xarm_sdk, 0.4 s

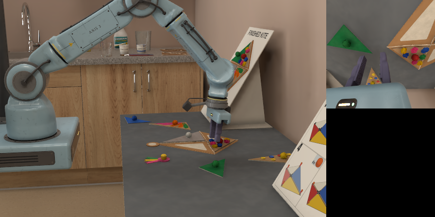R 619 -20 834, -11 -2 -99, -14 99 0, 34. Camera 329 -1314 1234, 10 97 -23, 99 -11 -1
arm.set_servo_cartesian([618.9, -19.6, 834.2, -179.8, -6.4, -172.2])
arm.set_gripper_position(405)

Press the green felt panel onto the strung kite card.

arm.set_servo_cartesian([594.6, -90.2, 824.7, -179.5, -0.5, -188.1])
